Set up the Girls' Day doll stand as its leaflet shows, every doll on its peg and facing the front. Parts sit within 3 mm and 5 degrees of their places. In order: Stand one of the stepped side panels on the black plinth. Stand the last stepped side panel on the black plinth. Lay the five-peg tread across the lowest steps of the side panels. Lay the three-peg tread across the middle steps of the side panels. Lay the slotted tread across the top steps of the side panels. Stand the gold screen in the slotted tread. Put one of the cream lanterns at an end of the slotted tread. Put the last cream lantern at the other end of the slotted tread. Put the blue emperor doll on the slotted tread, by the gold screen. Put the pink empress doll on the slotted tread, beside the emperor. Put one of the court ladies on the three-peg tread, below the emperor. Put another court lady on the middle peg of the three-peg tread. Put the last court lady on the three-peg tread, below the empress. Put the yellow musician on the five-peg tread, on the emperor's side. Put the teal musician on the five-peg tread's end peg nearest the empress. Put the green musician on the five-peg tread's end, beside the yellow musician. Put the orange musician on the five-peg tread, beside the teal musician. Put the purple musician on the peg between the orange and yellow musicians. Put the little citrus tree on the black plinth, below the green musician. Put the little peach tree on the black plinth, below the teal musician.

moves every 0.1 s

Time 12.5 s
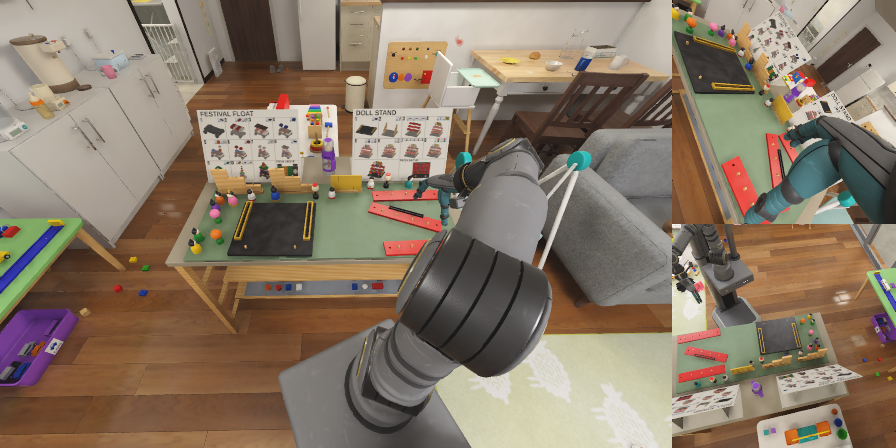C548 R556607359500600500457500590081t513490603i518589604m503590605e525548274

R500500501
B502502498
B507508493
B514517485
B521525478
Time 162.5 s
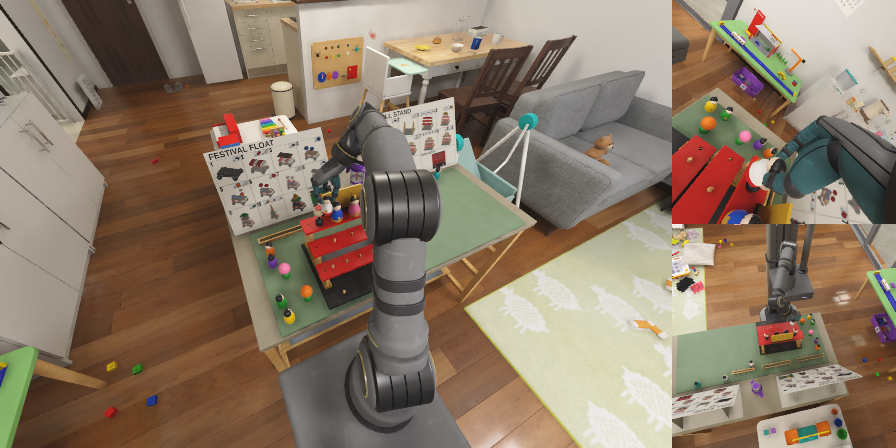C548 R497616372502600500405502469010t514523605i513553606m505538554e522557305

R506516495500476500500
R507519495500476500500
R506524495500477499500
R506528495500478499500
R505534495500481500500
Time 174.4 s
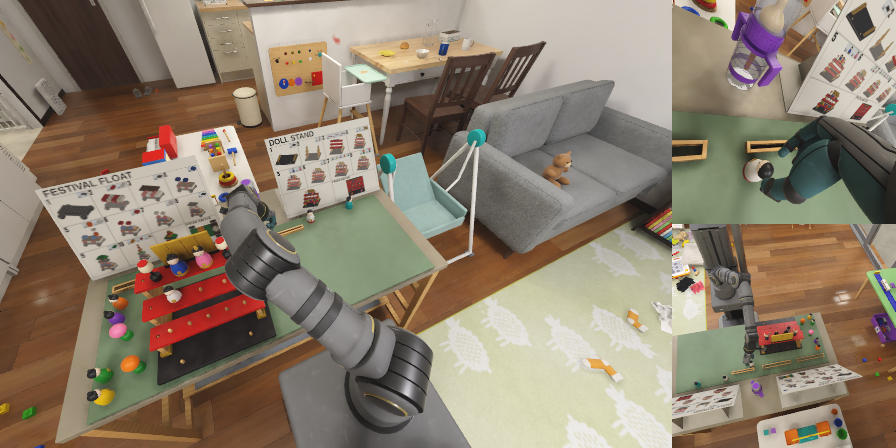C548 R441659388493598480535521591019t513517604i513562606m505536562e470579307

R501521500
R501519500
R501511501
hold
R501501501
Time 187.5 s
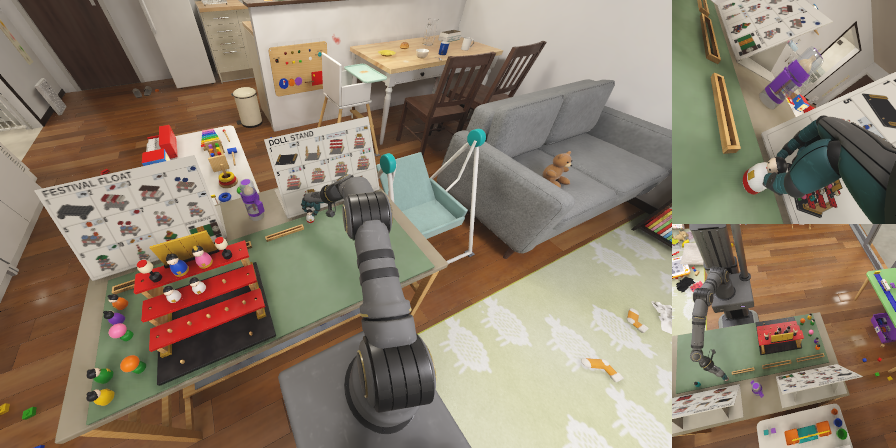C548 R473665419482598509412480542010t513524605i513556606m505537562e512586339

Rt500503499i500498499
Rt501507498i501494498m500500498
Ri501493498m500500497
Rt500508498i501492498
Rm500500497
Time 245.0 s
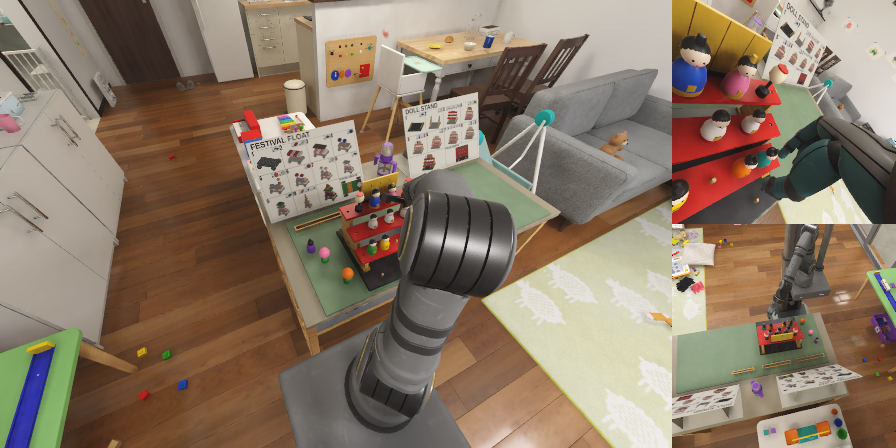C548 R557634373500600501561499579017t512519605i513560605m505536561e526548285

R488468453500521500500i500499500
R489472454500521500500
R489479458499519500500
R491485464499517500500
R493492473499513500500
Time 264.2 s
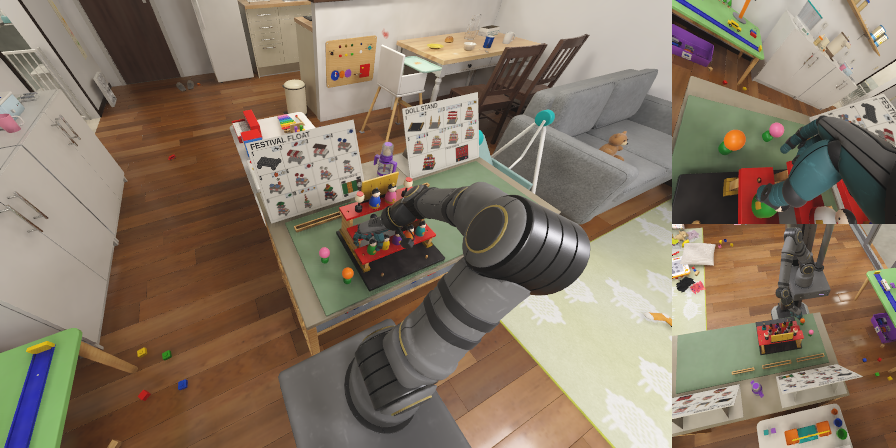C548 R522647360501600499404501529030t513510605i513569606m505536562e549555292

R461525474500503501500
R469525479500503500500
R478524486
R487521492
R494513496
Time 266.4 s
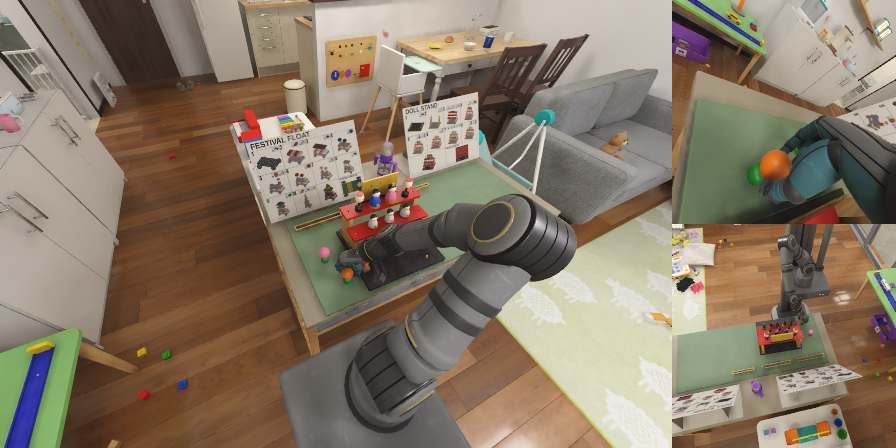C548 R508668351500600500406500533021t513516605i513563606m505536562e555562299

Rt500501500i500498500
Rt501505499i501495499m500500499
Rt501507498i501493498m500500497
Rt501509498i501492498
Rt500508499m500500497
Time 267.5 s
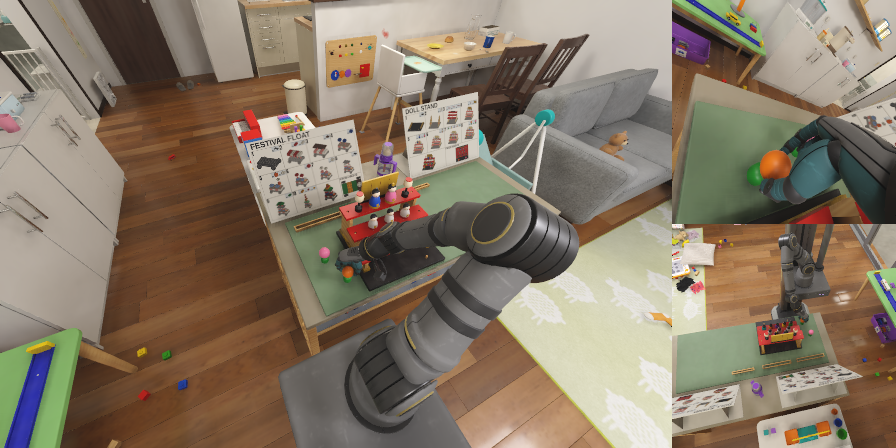C548 R508665351500600500406500533019t513517605i513561605m505537556e554560297

R507463501m500501498
R515465501500499500500
R523470502500497500500
R534479503500495500500
R543488504500494500500
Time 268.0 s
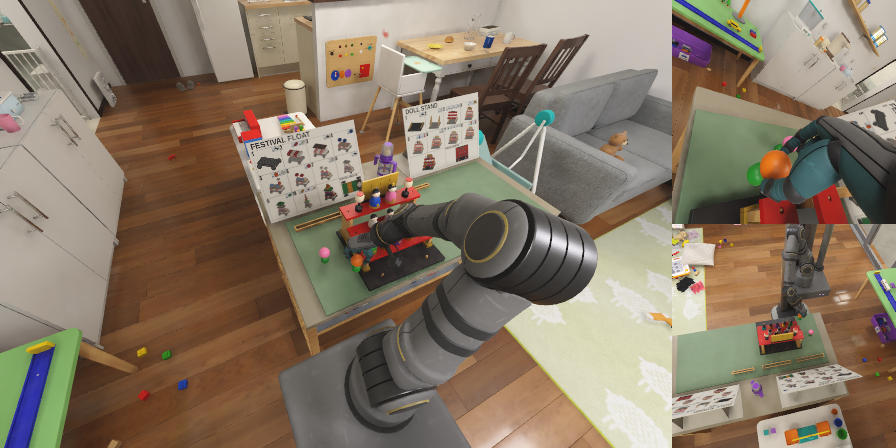C548 R516651352500600501405500530020t513517605i513561605m505538554e546553287

R547501505500494500500
R546511505500495500500
R537519504500496499500
R526521503500497499500
R514521502
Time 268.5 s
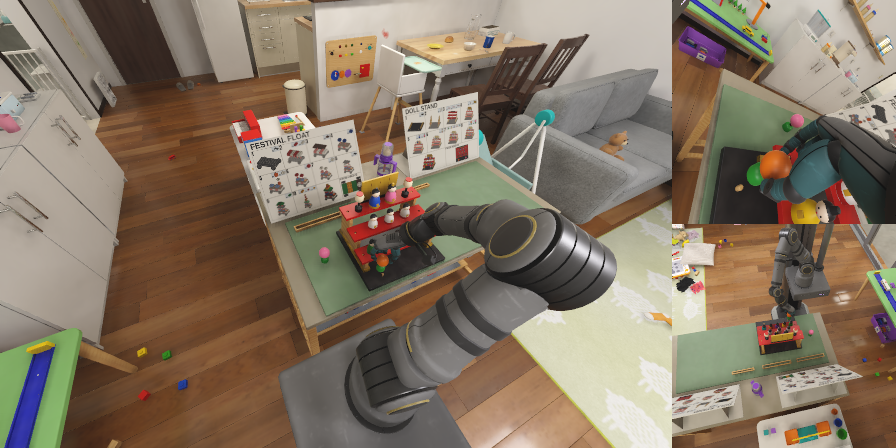C548 R534655353500600501403500523020t513517605i513561605m505538554e556559290

R506519501
R502513501
hold
hold
hold
R499502500499500499500
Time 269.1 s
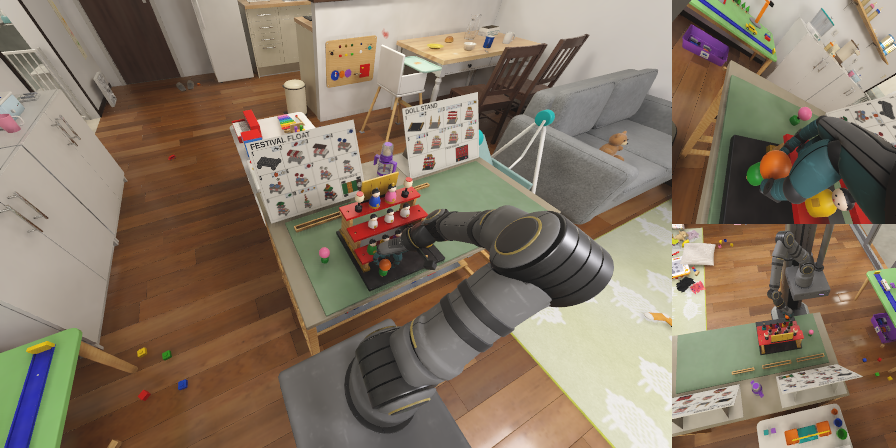C548 R536660353500600501402500522020t513517605i513561605m505538554e560562292

R499504500
R499506500499500499500
R499508501
R499508501
R499508500
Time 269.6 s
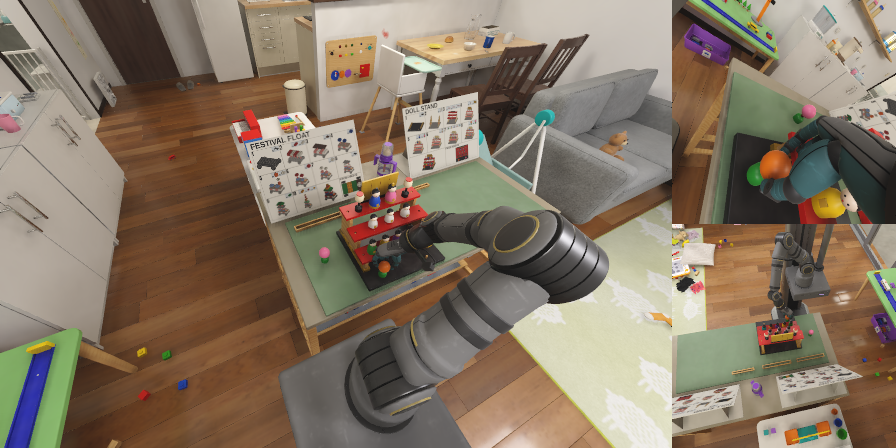C548 R536663353501600500403501522020t513517605i513561605m505538554e561563293

R500505500
hold
hold
hold
Rt500504500i500496500
R500498501t500499500i500499500
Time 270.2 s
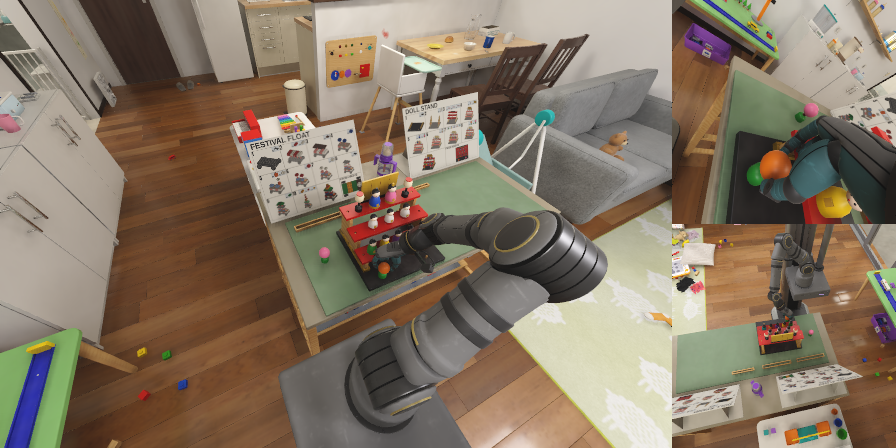C548 R536665353501600500403501522021t513516605i513561605m505538554e561564294

Ri500501500
R500497500t500498500i500502500
R499490500t500498500i500503500
R499481500t500497500i500503500
R496477502t500497500i500503500m500499502
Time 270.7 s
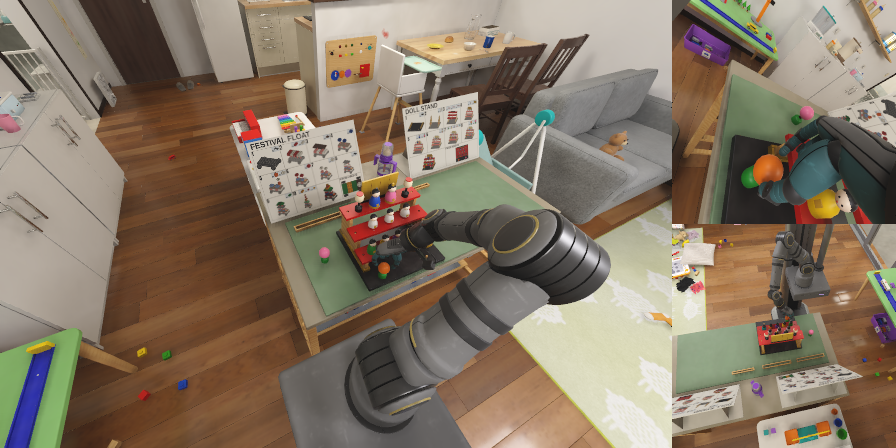C548 R536660353501600500403501522026t513513605i513565605m505538554e560562292

R491478504499501500500t500499500m500499505
R476481509499505500500t500497500i500504500m500500505
R461485515500508501500m500500505
R448490519500511501500m500500504
R443495521500512501500
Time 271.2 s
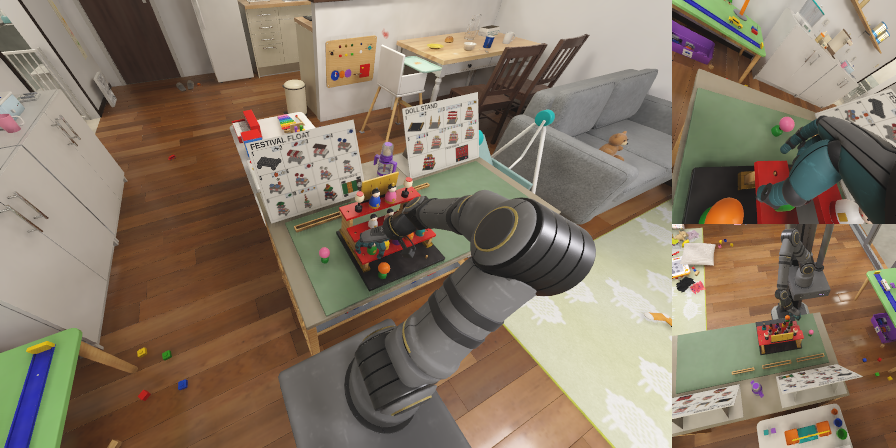C548 R521653359501600499405501532030t512510605i513569605m505537561e552557293

R440499522500512500500m500500502
R441503522501512500500
R444506521501511501500
R450509518501510501500
R460511515501509501500
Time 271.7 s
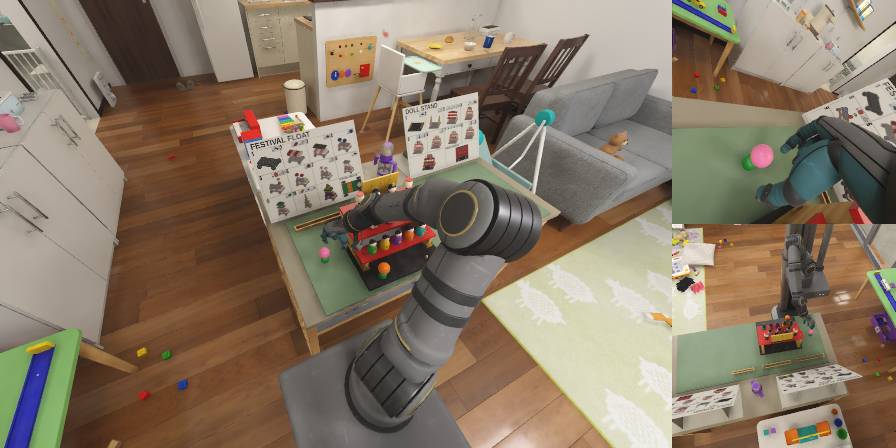C548 R496655368500600499412501548030t513510605i513569605m505537562e545557302

R471512511501507500500
R482511507
R491508504
R497505502
hold
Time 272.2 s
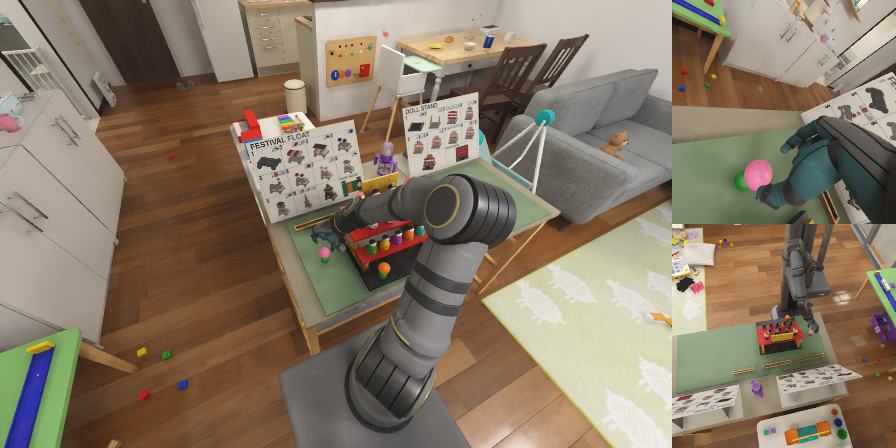C548 R490659370500600500414500552030t513510605i513569605m505537562e542560308

hold
hold
R500510500
R500520500
R500525500
R500522500
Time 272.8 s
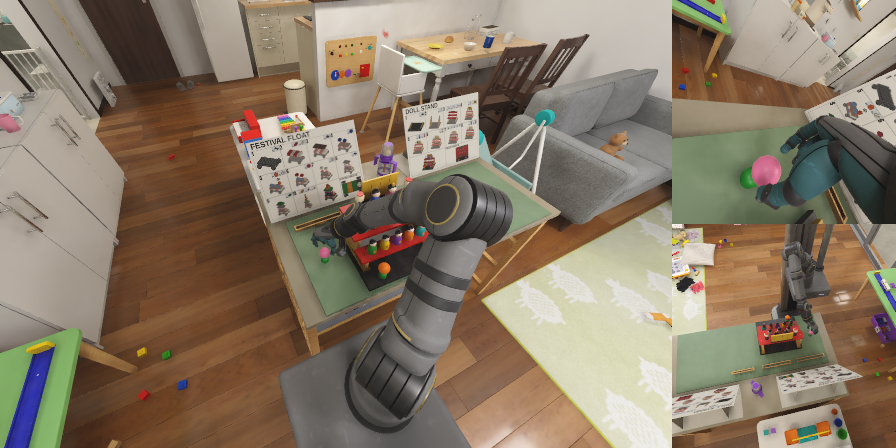C548 R490665370500600500414500552030t513510605i513569605m505537562e544563312

R500514500
hold
hold
Rt500503500i500497500
Rt500505500i500495500
Ri500495500
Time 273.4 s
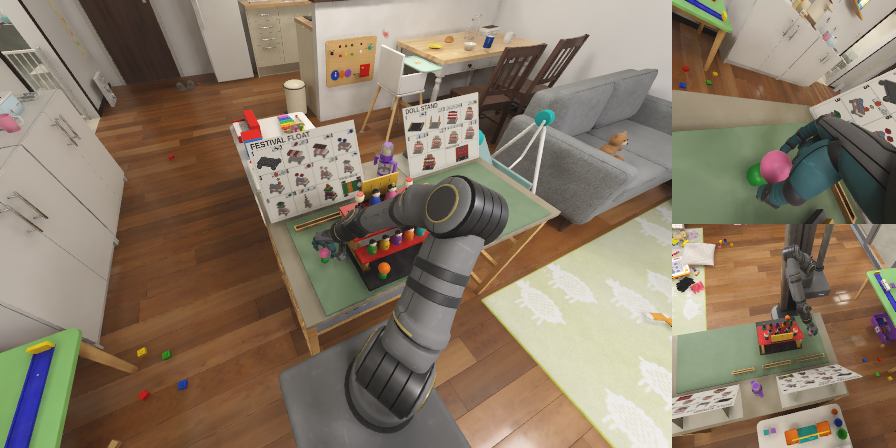C548 R490668370500600500414500552027t513512605i513566605m505537562e545565314

Rt500505500i500495500
Rt500504500i500495500
Rt500505500i500495500
Rt500501500i500499500
Rt500505499i500496499m500500499
Rt501507498i501493498m500500497
hold
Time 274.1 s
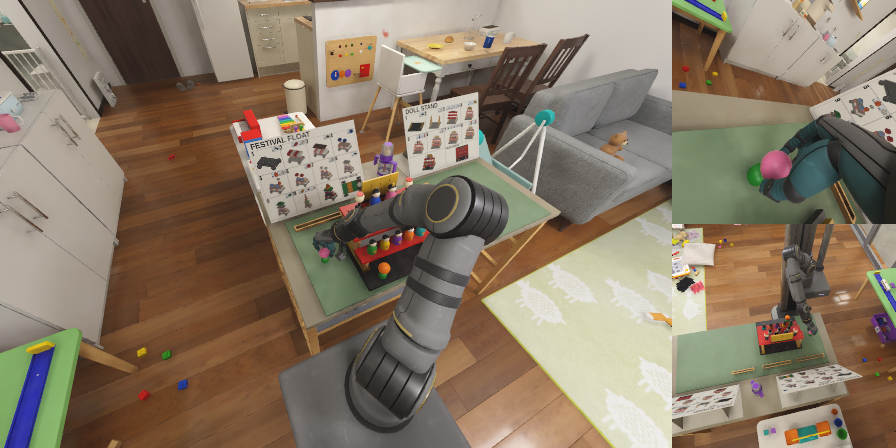C548 R490668370500600500414500552020t513517605i513561605m506537561e545565314

Rt500508499i501492499m500500497
Rm500500497
hold
Rm500500497
R500498500
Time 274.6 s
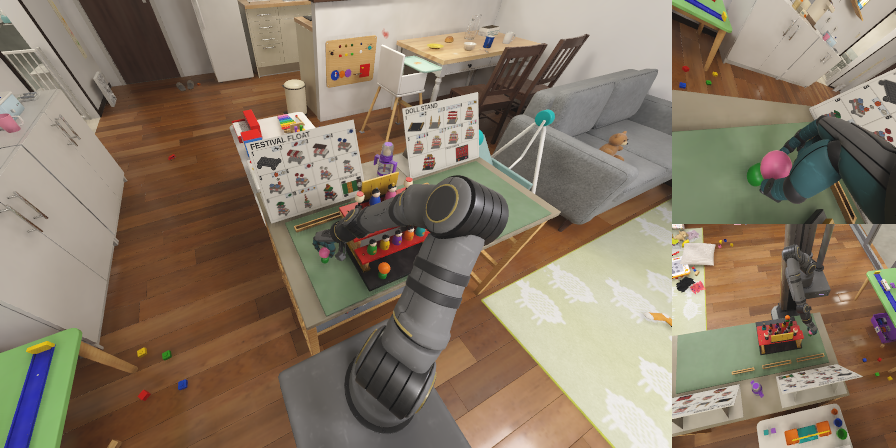C548 R490668370500600500414500552019t512517605i513561605m506537556e545565314

R500489500
R500477500m500501498
R503464501500500501500
R507454501500499501500
R516448500500497500500
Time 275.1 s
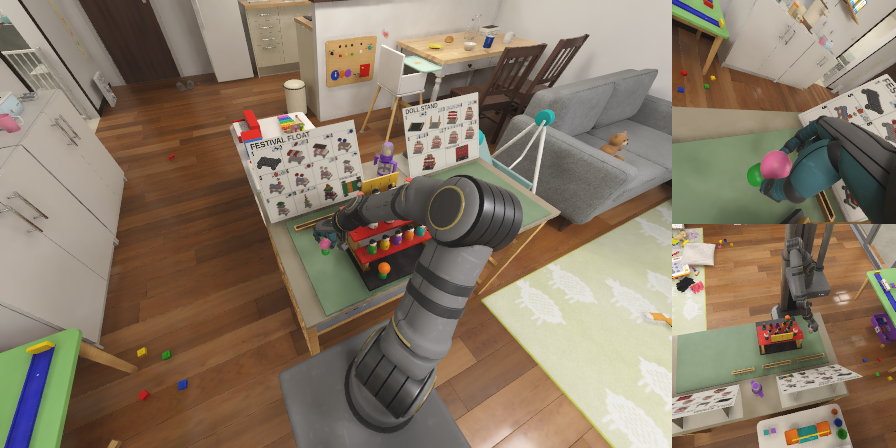C548 R492655370499600500414500551020t512517605i513561605m506538554e543559306

R526447500500495500500
R538452500500493500500
R547459500499492500500
R555468501499490500500
R560477501499489500500
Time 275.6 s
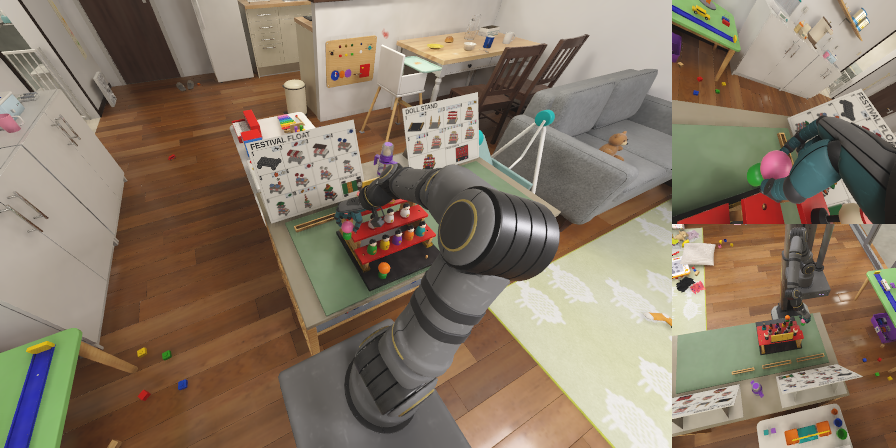C548 R510635370500600500409500541020t512517605i513561605m506538554e541553293

R563485501500488500500
R565492501500488500500
R565498500500488500500
R565504500499489500500
R564510501499489499500
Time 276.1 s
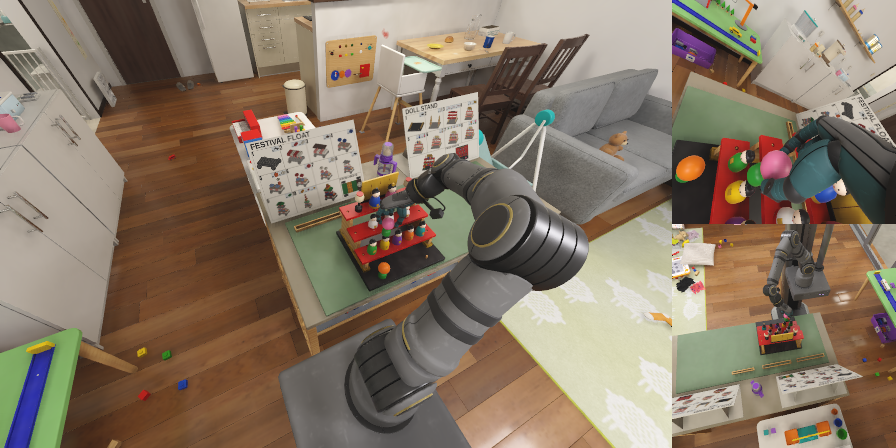C548 R540633370499600500403499523020t512517605i513561605m506538554e552558294

R562515501500489499500
R560520501500489499500
R558525501500489500500
R554531501500490500500
R548536500500491499500
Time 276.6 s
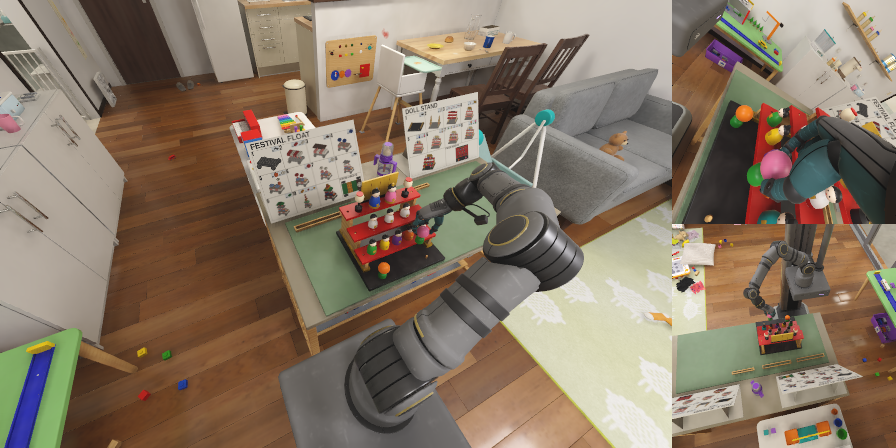C548 R564642370499600500400499508020t512517605i513561605m506538554e566571301

R536539500500493499500
R525538500500495499500
R513534501
R506527501t502508499
R502517501
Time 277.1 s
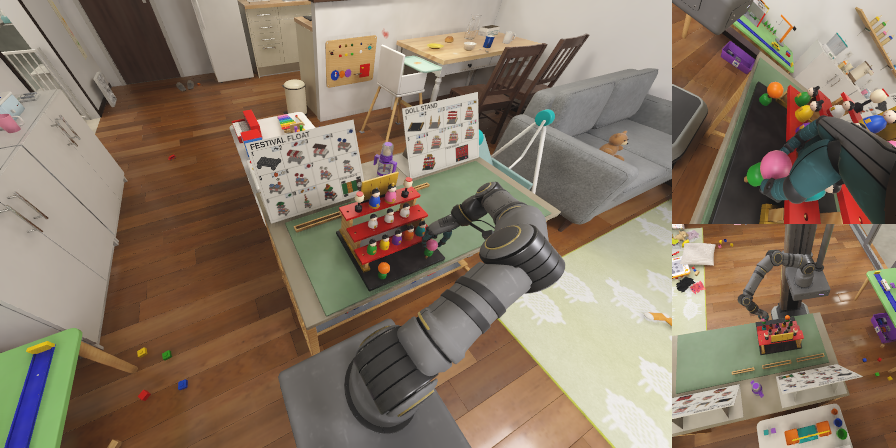C548 R575659370499600500400499501020t513517605i513561605m506538554e571584307

hold
hold
hold
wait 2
R499502500t500507499
R498504500501500499500
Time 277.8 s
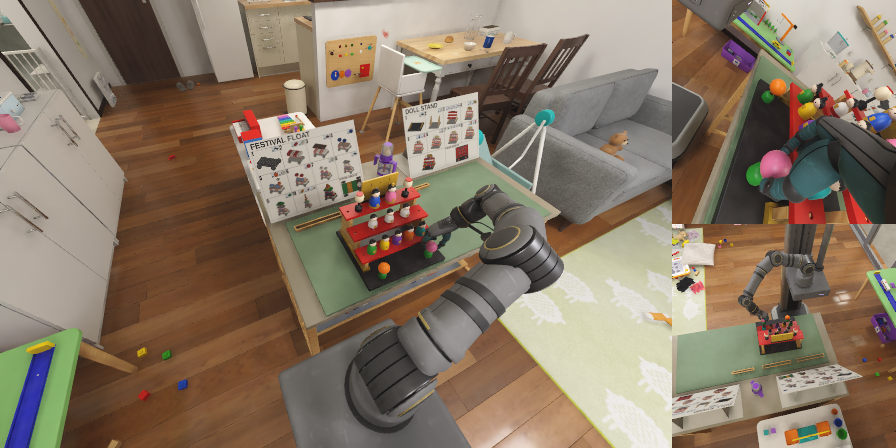C548 R575661370500600500400500501020t514517605i513561605m506538554e572584307

R498507500
R499507500
R500508500
R500508500
hold
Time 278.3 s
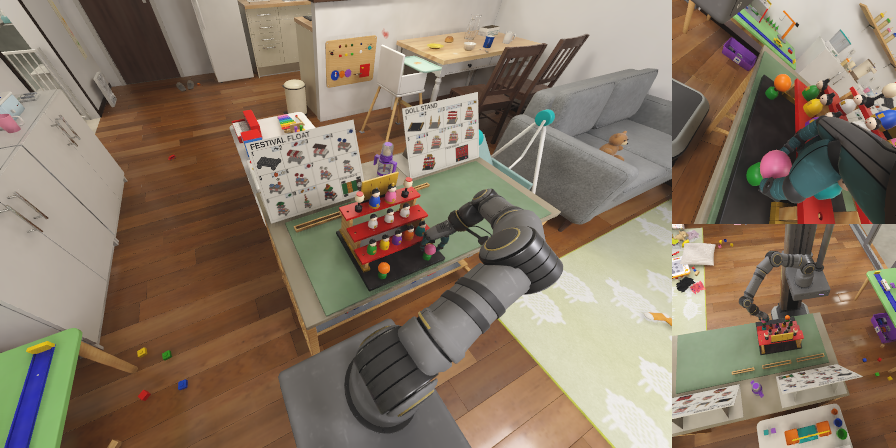C548 R575665370501600501400501501020t514517605i513561605m506538554e572585307

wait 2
Rt499506499i500494499
R499498501t500502500i500498500
Rt500499500i500501500
R499497500t500499500i500501500
R500490500t500498500i500502500
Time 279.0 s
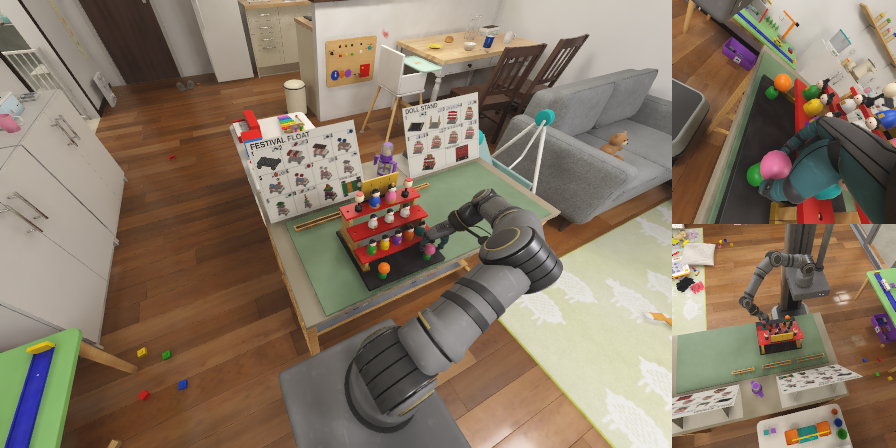C548 R575664370501600501400501501022t513515605i512563606m506538554e572585307

R500480500t500497500i500502500
R500466501501501501500t500495500i500505500m500500501
R500456503502504502500t500499500i500502500m500499504
R500446506504508504500t500495500i500506500m500500505
R500442510506511505500t500491500i500509500m500500505
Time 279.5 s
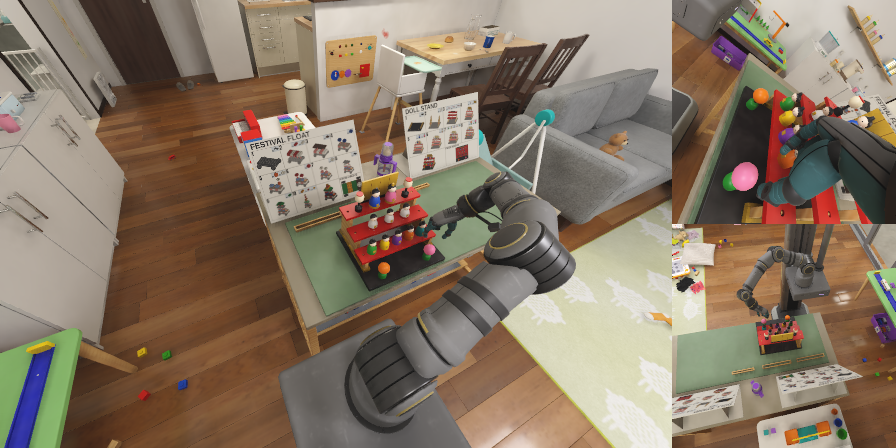C548 R575649371499600504400499505028t513512605i512567606m506537557e570579304

R501442512509515506500m500500505
R501445513510516507500
R502452513511517507500e498485480
R501459513510517506500e498487481
R501468511509515505500
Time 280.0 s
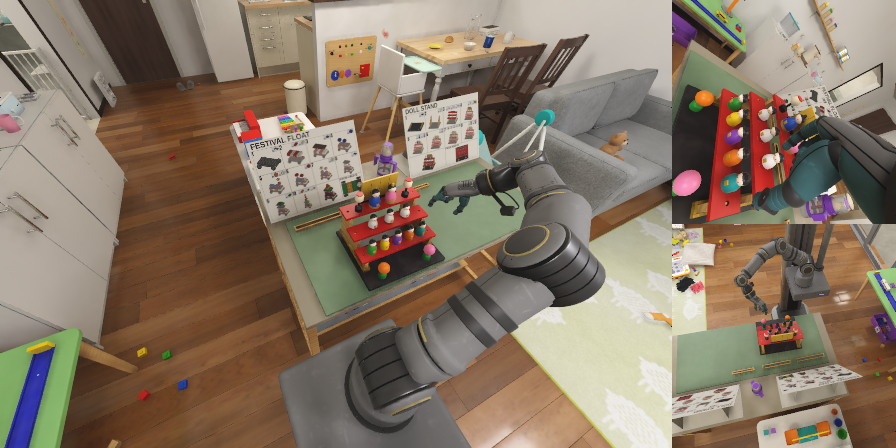C548 R575624378492597521406486531040t513503605i512575606m506537562e568571296

R500476509508513504500
R500486507506509503500
R500493505504506502500
R500500503503504501500
R500503502
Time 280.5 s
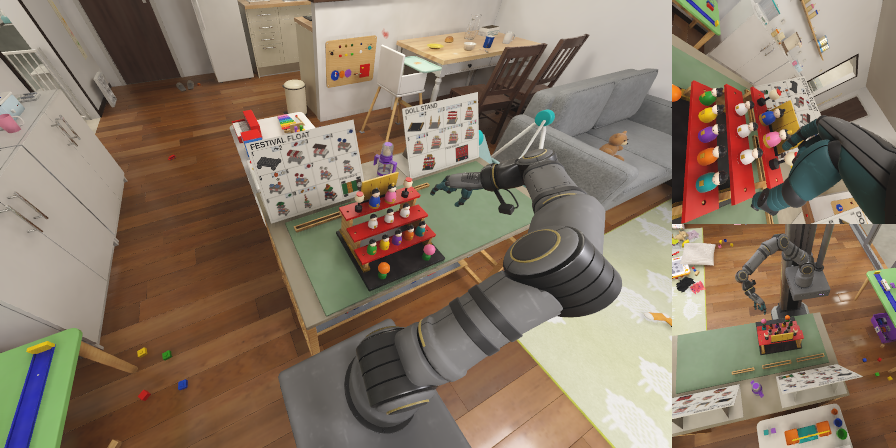C548 R576619380492595530411480540041t513503605i512575606m506537562e567568291

R500503501
R499502501
hold
hold
hold
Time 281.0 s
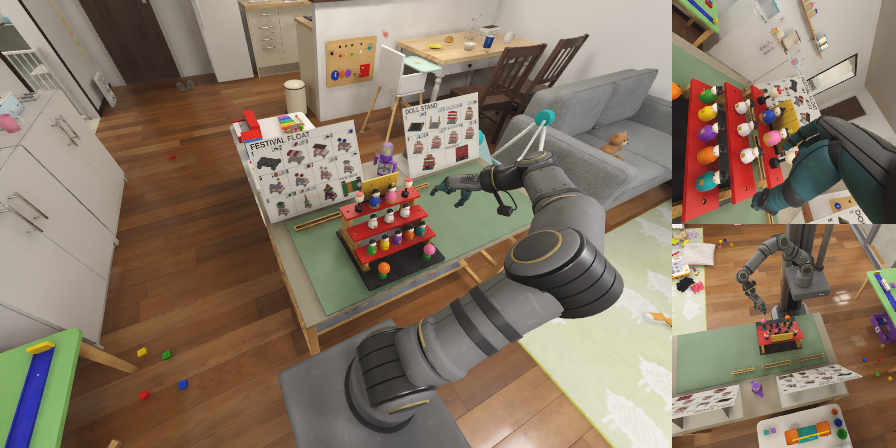C548 R576620381492595530411479541041t513503605i512575606m506537562e567568291

hold
hold
hold
hold
hold
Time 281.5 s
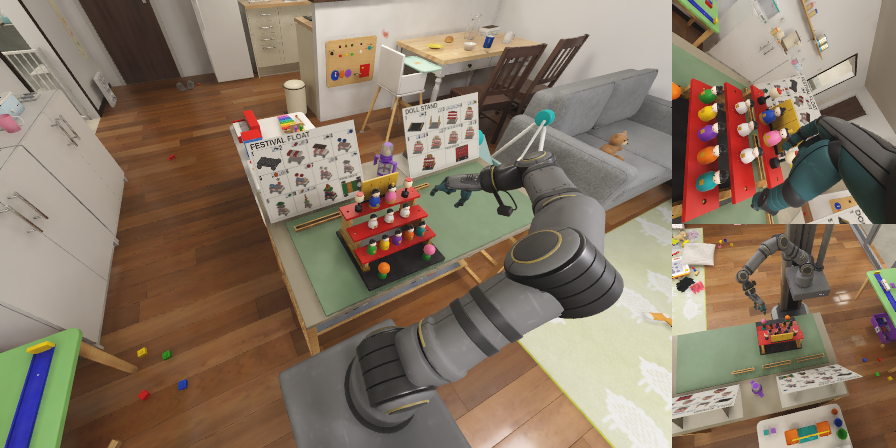C548 R576620381492595530411479541041t513503605i512575606m506537562e567568291

done
